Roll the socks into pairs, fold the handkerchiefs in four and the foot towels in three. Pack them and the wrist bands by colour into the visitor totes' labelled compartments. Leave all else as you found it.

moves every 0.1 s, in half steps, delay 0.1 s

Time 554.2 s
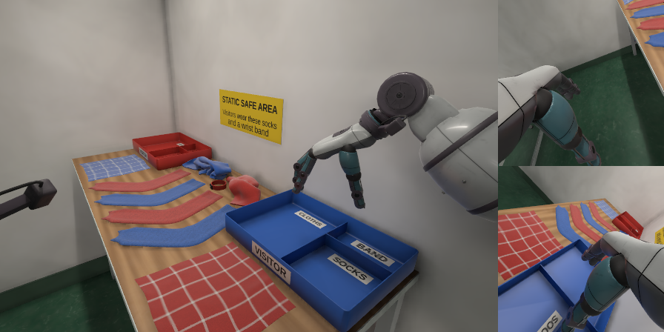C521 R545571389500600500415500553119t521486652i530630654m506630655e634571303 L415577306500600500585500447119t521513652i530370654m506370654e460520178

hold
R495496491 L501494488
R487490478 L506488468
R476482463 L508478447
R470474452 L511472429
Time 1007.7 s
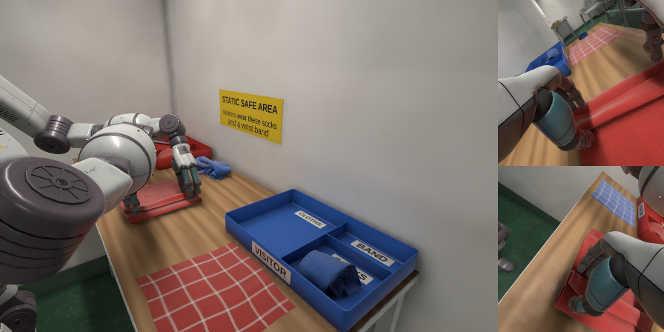C521 R407610443509599488442514580053t522521653i530594655m506594654e436546319 L445610471508599488442514580053t521478653i530405655m506406655e317568499

R502500496505500505500 L500498496505500505500
R500498496505500505500 L502498496503500504500
hold
R500500498
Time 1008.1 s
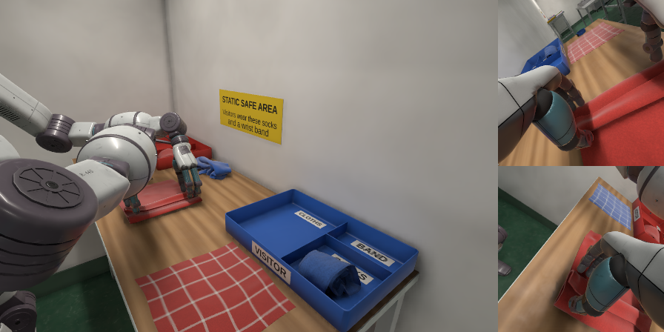C521 R407609442506599492441510580053t522521653i530594655m506594654e436546316 L445610470506599491441511580053t521478653i530405655m506406655e319567500

L500500500
hold
hold
R500502500502500502500 L500502500504500502500
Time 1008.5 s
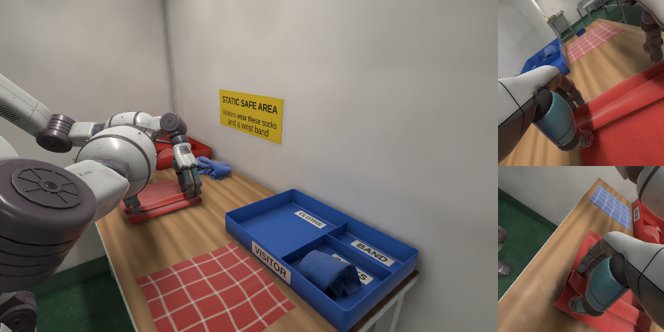C521 R407609442506599492441510580053t522521653i530594655m506594654e436546316 L445610470506599491441511580053t521478653i530405655m506406655e319567500

R500504500505500505500 L500502498507500505500
R500506498509500507500 L500502498509500505500
R500506498509502507500 L498502498509500505500
R498506502509502507500e496498483 L498504500511500507500
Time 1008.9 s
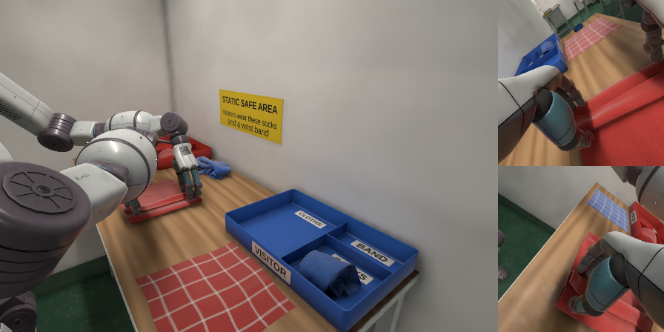C521 R407610442502600497441504581053t522521653i530594655m506595654e434546313 L445611470502600497441504581053t521478653i530405655m506406655e320566500

R495506505511500507500 L496504502511500507500
R493504507509500507500 L493504505509502507500
R491506511507500505500 L489506511507500507500
R488504517506500503500 L488502517505500505500
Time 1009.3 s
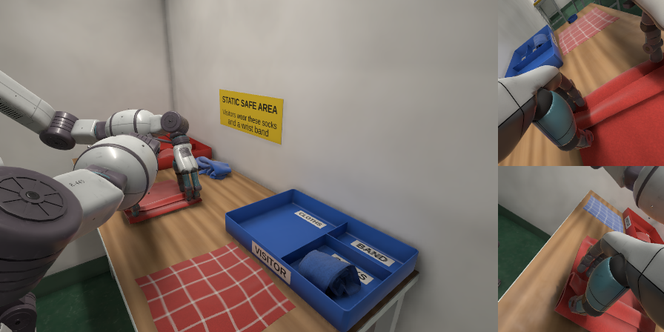C521 R406611444497600503441496581053t522521653i530594655m506595654e433547312 L443612472497600504441495581053t521478653i530405655m506406655e322564501

R483504520504500502500 L485502520504500502500
R481502524 L483502524
R481502524 L481502524
R485500520 L483500520
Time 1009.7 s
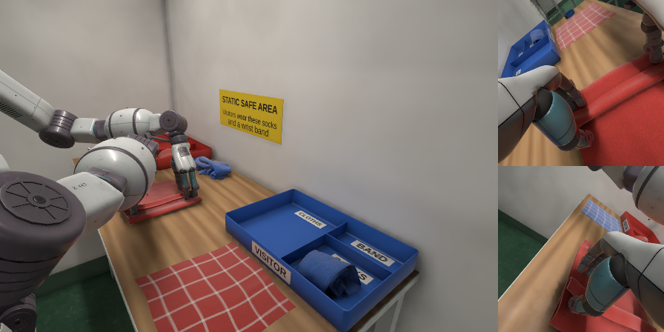C521 R402612449496600505441494581053t522521653i530594655m506595654e433550315 L440612476496600506441493581053t521478653i530405655m506405655e319564504

R488500515 L490500515
R495500507 L495500507
hold
hold
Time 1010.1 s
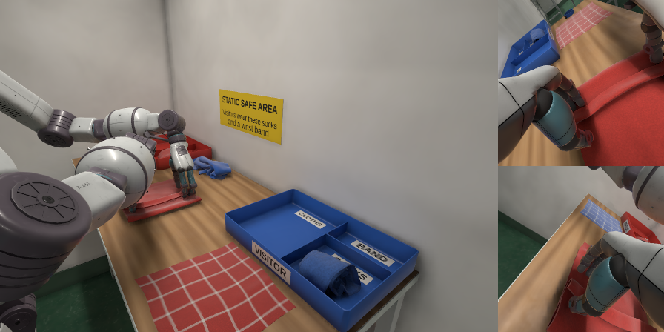C521 R401612451496600505442494581053t522521653i530594655m506595654e432551317 L438612478496600505441493581053t521478653i530405655m506405655e317564505

L500500502
hold
hold
R498500504 L498500504
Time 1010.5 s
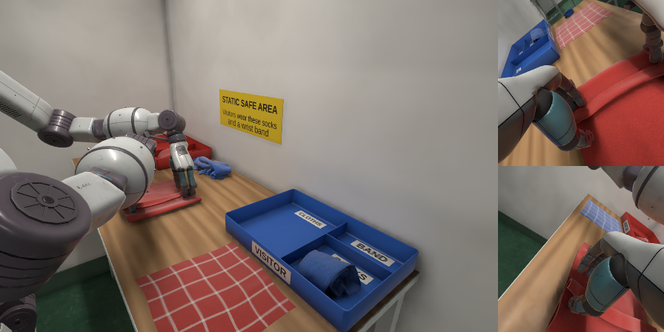C521 R401612451496600505441494581053t522521653i530594655m506595654e432551317 L438612478496600505441493581053t521478653i530405655m506405655e317563505

R493500509502500500500 L493500509
R488498515 L488500515
R486498518 L486500518
R483498520 L485498520
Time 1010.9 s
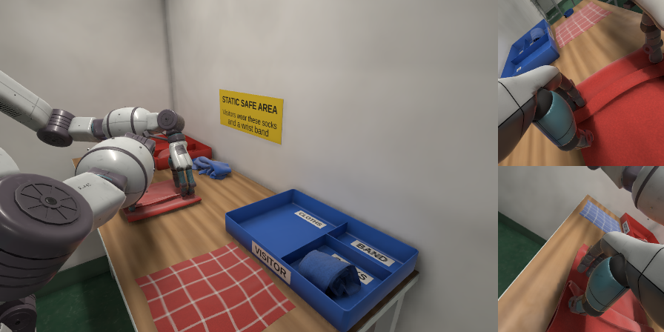C521 R399612454496600506441493581053t522521653i530594655m506595654e432552320 L436612481496600506441493581053t521478653i530405655m506405655e315563506

R485498520 L485498520
R485498520 L485500520
R483496520498500500500 L483500520
R483498520 L483498520498500500500
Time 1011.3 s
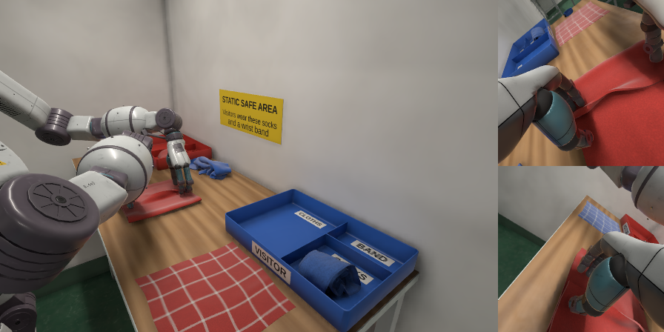C521 R395611458496600505442494581053t522521653i530594655m506595654e431554324 L433612485496600506441493581053t521478653i530405655m506405655e312563508

R485496522 L485496520498500498500
R485498520498500498500 L485498520498500498500
R488498517 L488498517
R491498511498498498500 L490498513498500500500
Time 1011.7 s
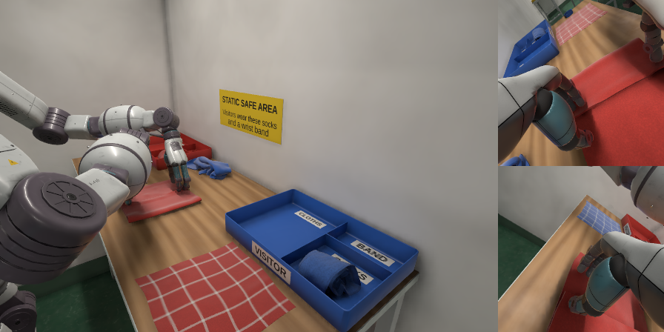C521 R393611462497600504441495581053t522521653i530594655m506595654e431555329 L430611490498600504441495581053t521478653i530405655m506405655e308562510

R493498509 L495500509498500500500
L497500506
hold
hold
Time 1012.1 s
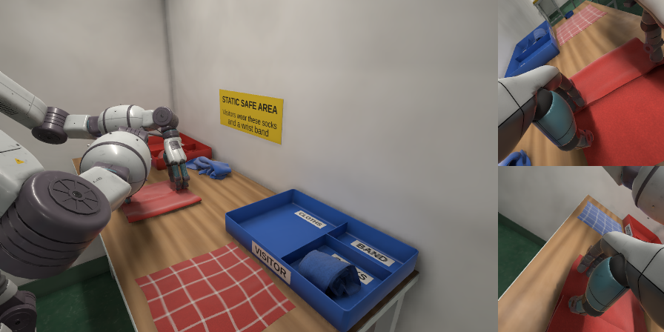C521 R392611463498600503441496580053t522521653i530594655m506595654e431556331 L429611491498600503441496581053t521478653i530405655m506405655e308562510

hold
R495496505498502500500t500504500i500496500m500497501 L493496507498500500500t500496500i500503500m500504500
R490492515t500505500i500495500m500496501 L488490515498500498500t500495500i500505500m500505500
R483486524496500498500t500505500i500495500m500495500 L481486524496500498500t500495500i500505500m500505500
R480484530497500496500t499500500i500499500m500499500 L475486527494500497500t500501500i500501500m500501500
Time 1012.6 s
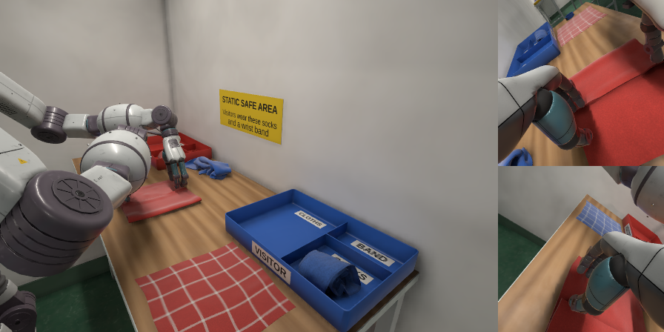C521 R390609465498600502441497581044t522525653i530589655m506591655e431556335 L427609493499600502441498581044t521474653i530410655m506410655e305561512

R478486534497500496500t500507499i500496499m500497499 L472490531t500494499i500504499m500503499
R478494534t500501500i500499500m500498500 L472496531t500500501i500501500m500502500
R478500534t500502500i500499500m500499500 L474500531t500499500m500501500
R478504532t500508498i500495499m500497499 L474504529t501492498i500506499m500503499
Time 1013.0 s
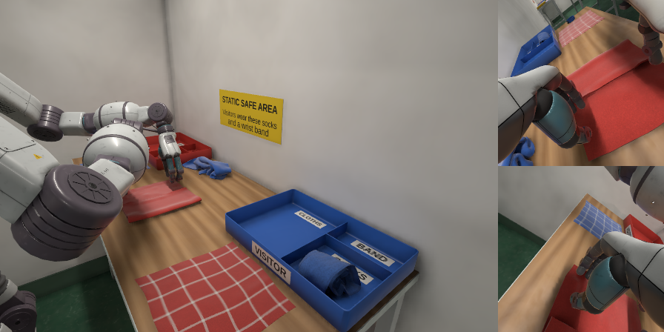C521 R385607473500600500442500581039t521528653i530587654m506588654e430558344 L422608500500600500441500581040t521473653i530412654m506412654e299560515

R483504524t500501500i500500501m500499500 L479506526t500499500i500501500m500501500
R488502517t500498500i500501500 L486504518t500497500i500501500m500501500
R495500509t500496501 L493502507t499504501i500497501m500499501
Ri500501500
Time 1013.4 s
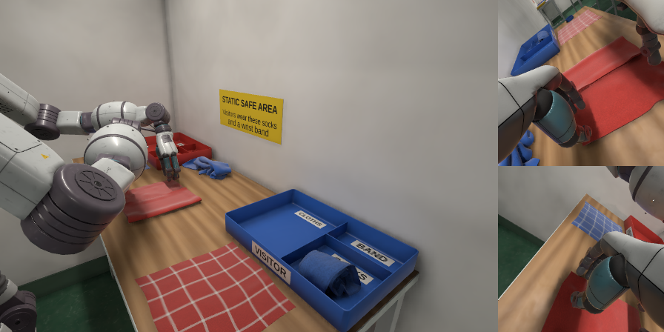C521 R383608477500600500441500581037t521529653i530587654m506587654e429559348 L418608504500600500441500581035t522469653i530414654m506413654e296560516

Lm500499500
Lt500501500
R500502500
R500506500 L500504502
R500510500 L500510500498500498500
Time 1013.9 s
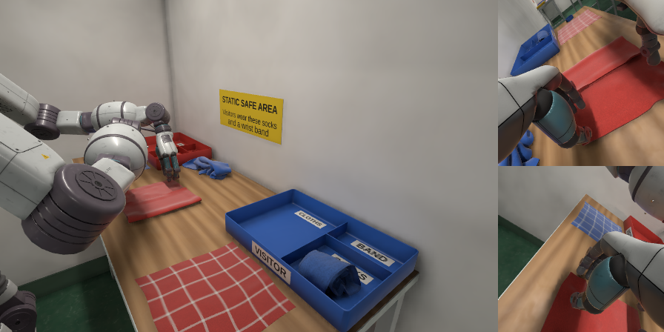C521 R383608477500600500441500581038t521529653i530588655m506587654e429559348 L418609503499600500441499581039t521471653i530412655m506413654e296560516

R502516500 L500518500
R502520500 L500520500
R500518500 L500516500
R500512500 L500512500
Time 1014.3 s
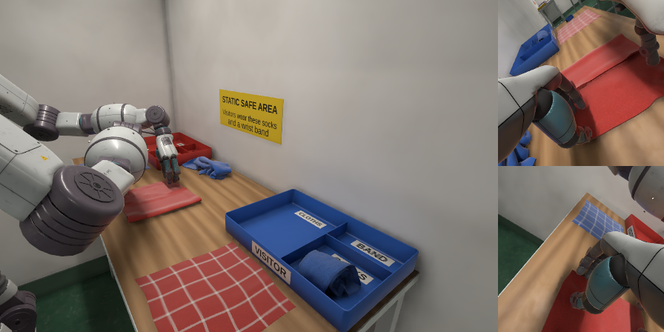C521 R383612477500600500441500581038t521529653i530588655m506587654e428560348 L418612504500600499441501581039t521471653i530412655m506412654e296561515

hold
hold
hold
hold
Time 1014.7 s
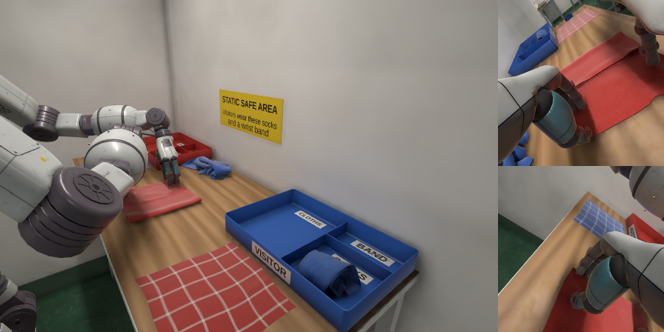C521 R383613477500600500441500581038t521529653i530588655m506587654e427560348 L418613504500600500441501581039t521471653i530412655m506412654e296561514

R500502500
L502502500
R500504500 L502504500
R500506500 L500506500
R500508500 L500506500
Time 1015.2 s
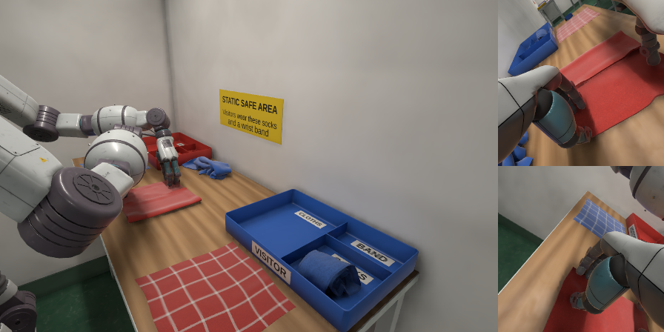C521 R383614477500600500441500581038t521529653i530588655m506587654e427561347 L418614504500600500441501581039t521471653i530412655m506412654e296561514

R500506500 L500508500
R500504500 L500506500
R500506500 L500508500
hold
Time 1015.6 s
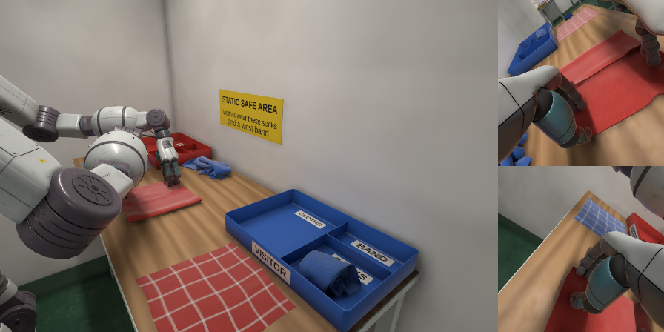C521 R383614477500600500441500581038t521529653i530587655m506587654e427561347 L419615504501600500441501581039t521471653i530413655m506413654e296561514

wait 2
R502506500t500503500i500496500m500497500 L500506500t500497500i500504500m500503500
R504506498t500505500i500495500m500495500 L502506498t500495500i500505500m500504500
R505504495i500495500 L502506496i500505500m500504500
R507504495t500505500i500494500m500495500 L505506495t500496500i500505500m500504500
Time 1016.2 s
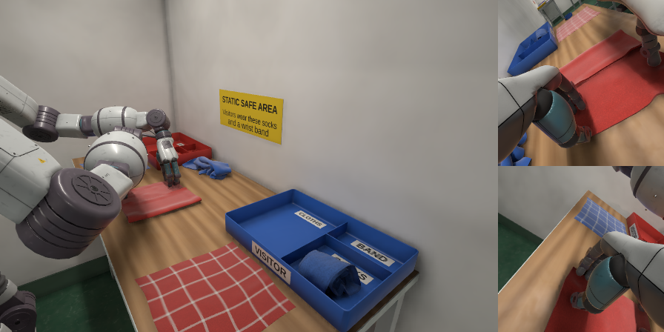C521 R383614476500600500441500581032t521531653i530584655m506584654e427561347 L419615503501600500441501581033t521469653i530416655m506416654e296561514

R505504495t500504500i500495500m500495500 L505504495t500496500i500505500m500504501
R505504495t500504500i500494500m500495500 L505504495t500496500i500505500m500504501
R507504495t500504500i500494500m500495500 L502506496t500496500i500505500m500504500
R507504495t501504500i500494500m500495500 L502506496t500496500i500506500m500505500
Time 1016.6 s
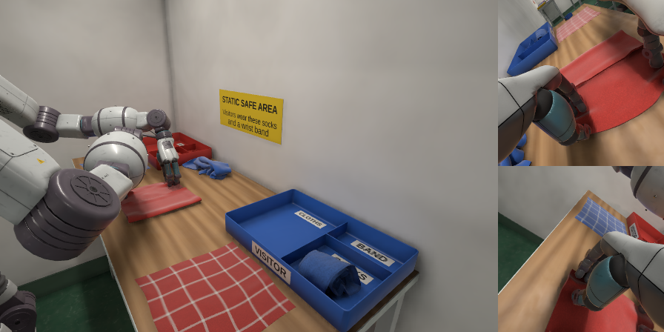C521 R384614475500600500441500581021t521536653i530577655m506578654e427561346 L420615502501600500441501581023t521465653i530422655m506422654e297562513

R507506495t501504500i500494500m500495500 L503504494t500495500i500506500m500505500
R507506495t500504500i500494500m500495500 L505506495t500495500i500506500m500504500
R507504493t500504500i500494499m500495500 L504506497t500495500i500506500m500505500
Rt500504500i500493499m500495500 L502506496t500495500i500506500
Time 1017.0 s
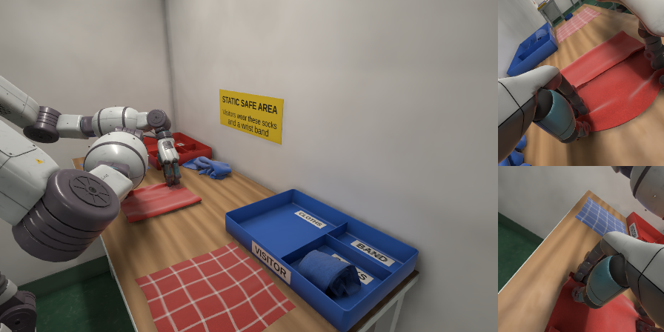C521 R385614474500600500441500581010t521541653i530571655m506572654e428560345 L420615501501600499441501581012t521461653i530429655m506428654e298562513

R507506495t500505500i500493499m500495500 L503506494t500494500i500507500m500504501
R507506493t500505500i500493500m500494500 L503506494t500494499i500507499m500505500
Rt500501499i500498499m500494499 L502506496t500497499i500506499m500505500
Rm500494499 L502508498m500506500
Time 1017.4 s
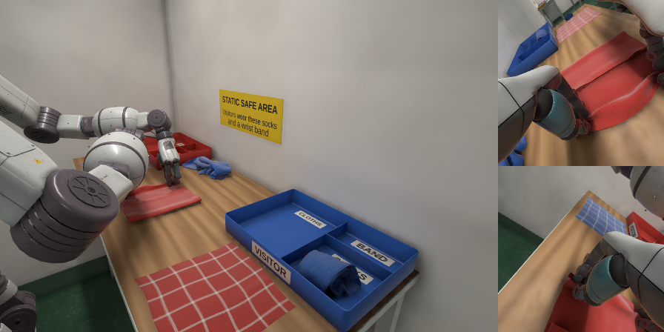C521 R386614473500600501441499581003t521543654i530567656m506567655e428560343 L421614500501600500441501581006t522460654i530436655m506432655e298562513

Rt501508498i499493498m500497498 Lm500506500
Rt502520494i499485495m500495497 Lt500484496i500508497m500503498
Rt503531489i499478491m501491495 L498506500t502472491i499516493m500506495
Rt504534487i499477490m501490495 Lt503464486i498522490m501508495
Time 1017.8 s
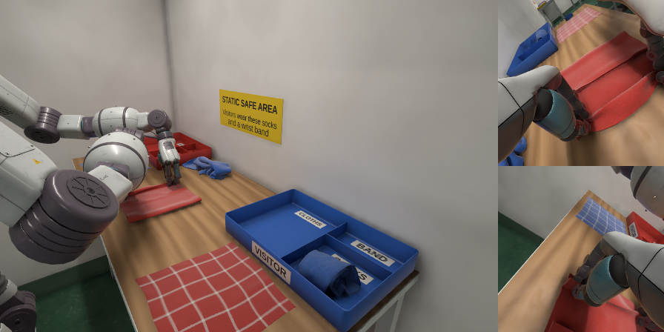C521 R386614473500600500441499581000t521544653i530564655m506564654e428560343 L421615500501600500441501581001t522459654i530438655m506437654e299562513

Rm501492496
L500506502
Ri502477490m501492496 Lt503466486
Rm500491496
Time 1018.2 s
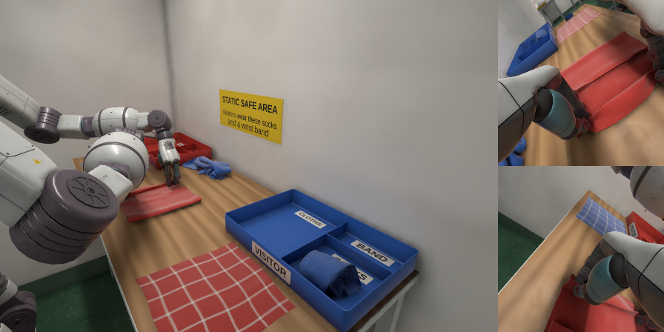C521 R386614473500600501441500581000t521545653i528564655m507563653e428560343 L421615500501600500441501581000t522457654i531439654m507438653e299562513

Rt504533486 Lm500508496
hold
R502504498t504534486i499477489 L500502500t503466486
R504496497500500502500 L502494498502500502500
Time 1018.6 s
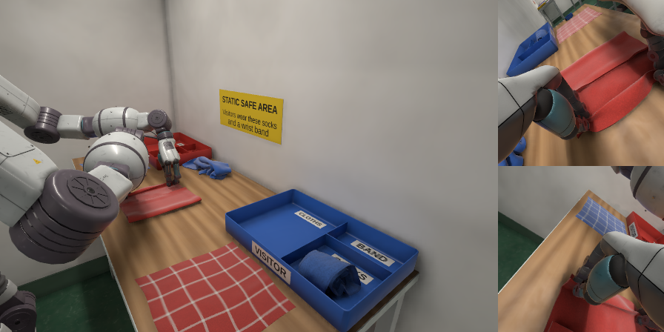C521 R386614473500600500441500581000t522545653i530563655m505561653e428560343 L421614500500600499441501581000t522456654i531439655m506438653e299562513

R507486493502500502500 L505486495506500503500
R507476491503500504500 L507476493505500505500
R508472487505500505500 L507472489505500505500
R510474485505500505500 L510472485505500505500
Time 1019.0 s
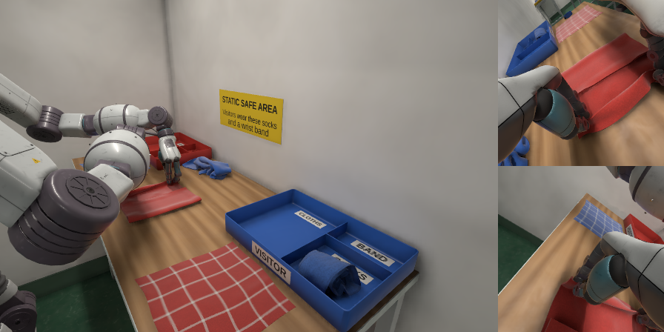C521 R387610471498600503441496581000t522545653i530564655m505561653e429558340 L422610498498600503441496581000t522456653i531439655m506438653e301561514

R514476482505500505500 L514474482505500505500
R515476480505500505500 L517476480505500505500
R517480476505500505500 L519480478505500505500
R517484476505500505500 L519482476505500505500
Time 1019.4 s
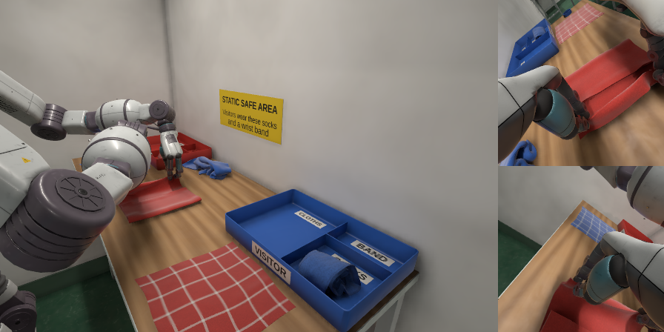C521 R390605467495600507441491581000t522545653i530564655m505561653e431556333 L426605494495600507441491581000t522456653i531439655m506438653e306559514

R519486474505500505500 L519484474505500505500
R520490472503500504500 L520488472505500505500
R520494472503500504500 L521492472506500503500
R520494472505500505500 L523494473506500503500
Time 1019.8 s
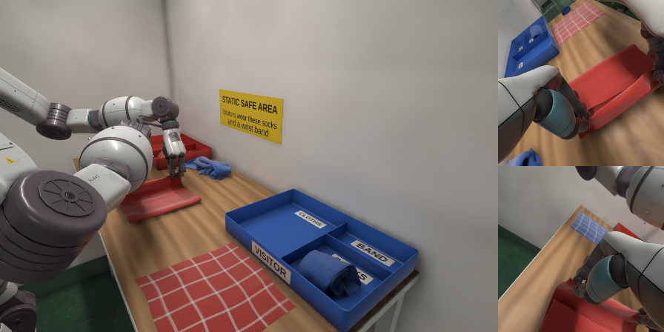C521 R394602462492599511442487580000t522545653i530564655m505561653e432553326 L430602489492599511442486580000t522456653i531439655m506438653e312558513

R520496472505500505500 L524498471505500505500
R522500470503500504500 L524500471505500505500
R522504470503500504500 L522502470505500505500
R522508470505500505500 L522506470505500505500
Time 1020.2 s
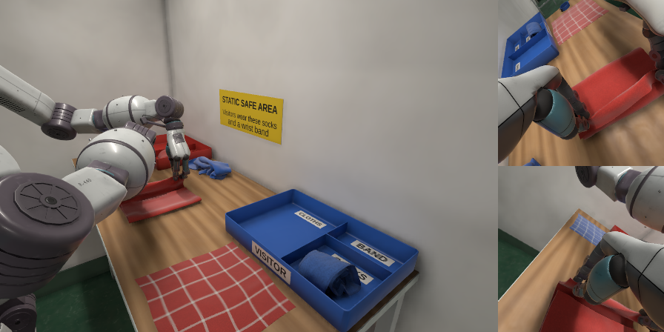C521 R398602456489598514442482580000t522545653i530564655m505561653e432551317 L434602483489598515442481579000t522456653i531439655m506438653e319558510

R520510470505500505500 L521508472506500503500
R520514470505500505500 L521512474506500503500
R515518474505500505500 L519518474505500505500
R515522476507500505500 L519522478507500505500
